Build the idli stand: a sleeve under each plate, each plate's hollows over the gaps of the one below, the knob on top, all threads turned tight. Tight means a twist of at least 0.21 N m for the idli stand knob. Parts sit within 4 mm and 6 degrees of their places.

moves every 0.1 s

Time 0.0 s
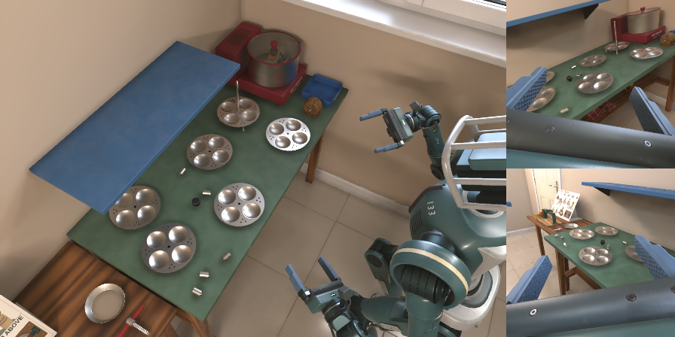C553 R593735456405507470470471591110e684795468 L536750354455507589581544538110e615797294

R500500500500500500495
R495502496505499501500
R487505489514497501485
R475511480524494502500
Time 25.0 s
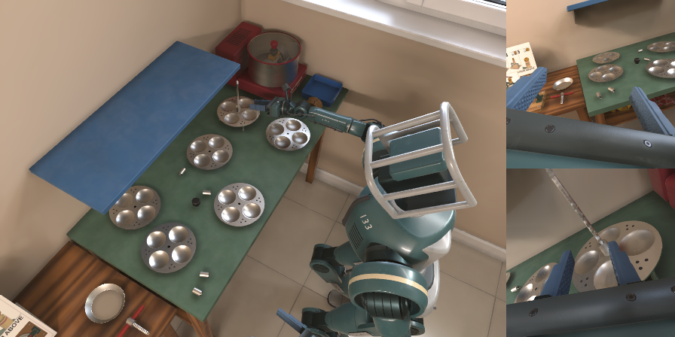C553 R500787544406515532535540585050e620778495 L507750313423507564560544567110e604797290

R536464489475507535508e539495493
R536467491474507534500e534497491
R535470492473507533507e524512481
R535475494472508533500e515530466
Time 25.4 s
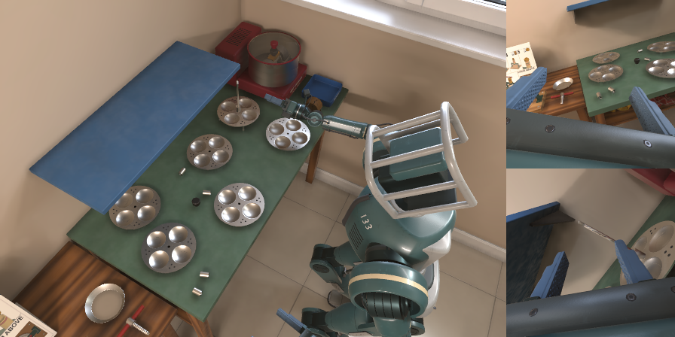C553 R513774540410487541518575563062e633780489 L507750313423507564560544567110e604797290

R535478495471509532506e508532462
R533482496471509530500e505526466
R532486497470508529506e504520471
R529491497469508527500
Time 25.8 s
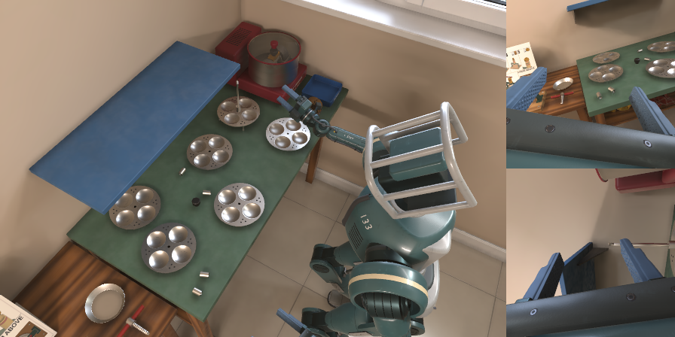C553 R529765538429470564479596521077e636790475 L507750313423507564560544567110e604797290

R528494497468508527506
R526498497467507525500
R524502497467506524506e498509486
R522506497465506523500e497507490
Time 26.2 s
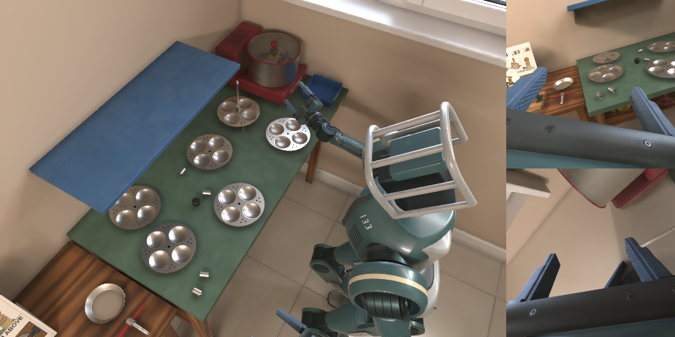C553 R539763537445480581449585487087e636795467 L507750313423507564560544567110e604797290

R521508496465505523506e495507491
R519510496464504522500e496505493
R517513495463502521506
R515515495463501520500
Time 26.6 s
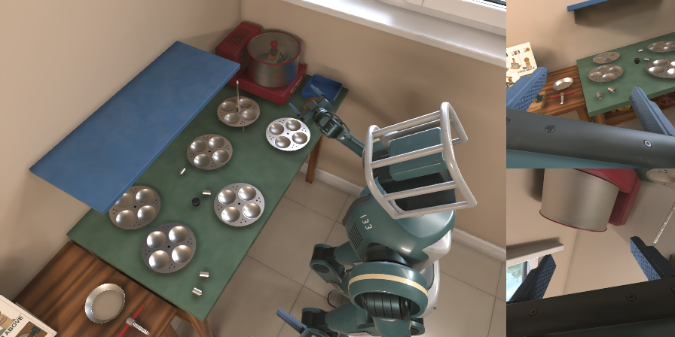C553 R548766536453507588425548456099e635797464 L507750313423507564560544567110e604797290

R513517494463499520506
R511519493463498519500
R511519493462496519503e502500500
R510520492462495519500e504499499
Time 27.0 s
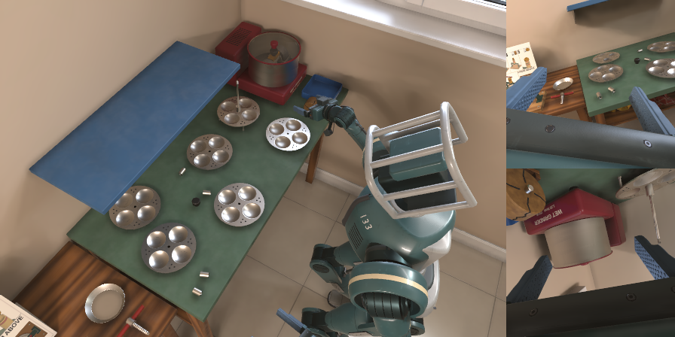C553 R554774533444541572419490442110e634798463 L507750313423507564560544567110e604797290

R509520491463493519500
R507521491463491520500
R507520491464490520500
R507518491465489521500
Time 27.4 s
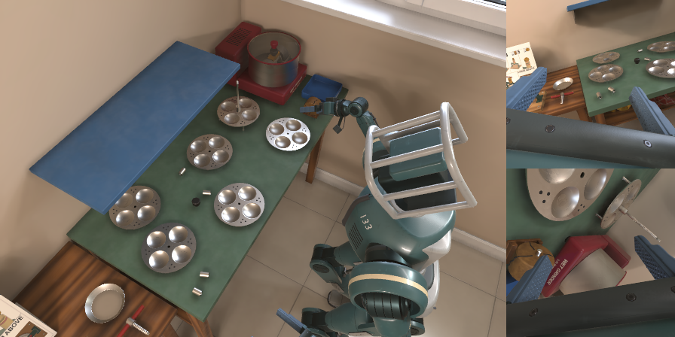C553 R558783530424552539435439453110e635799460 L507750313423507564560544567110e604797290

R508516491466488522500
R509514492467486523500
R510511492469486523500
R511507493474488521500
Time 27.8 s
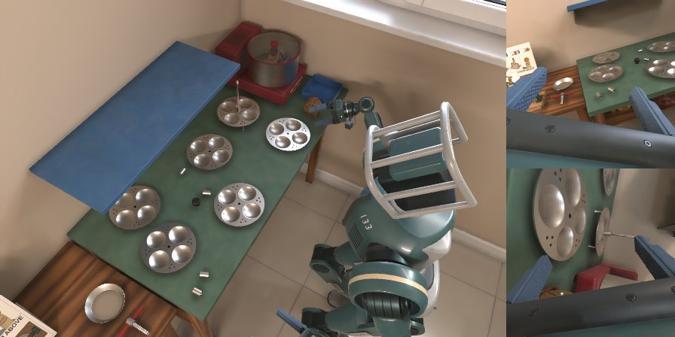C553 R561789526406533502467407482110e633800460 L507750313423507564560544567110e604797290

R510503495480490518500
R506500498489494510500
R502500499
hold
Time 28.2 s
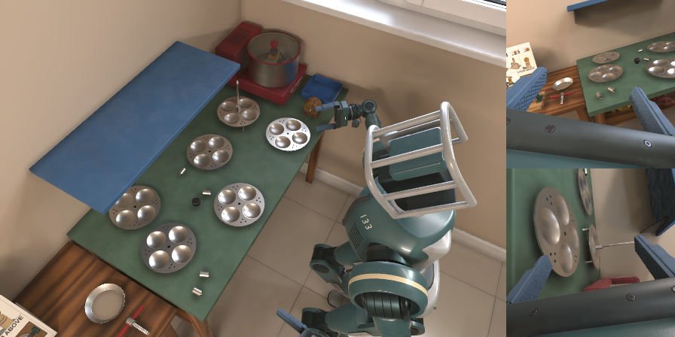C553 R564790525402515488485401498110e631800461 L507750313423507564560544567110e604797290

R499500499500500500500
R499502500
R496508502500501500500
R493515503500502499500
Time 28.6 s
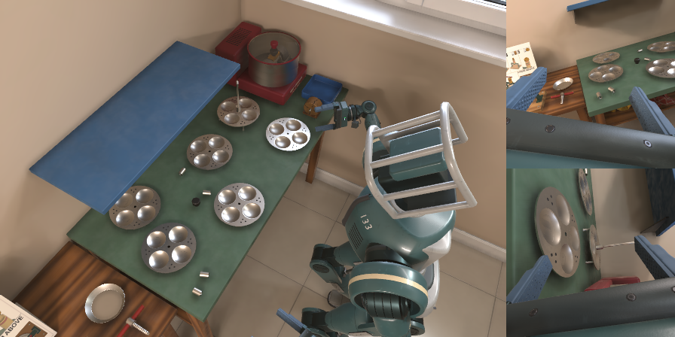C553 R563792525402515489485401498110e630800460 L507750313423507564560544567110e604797290

R493517502
R494515501
R495509500
R493503500
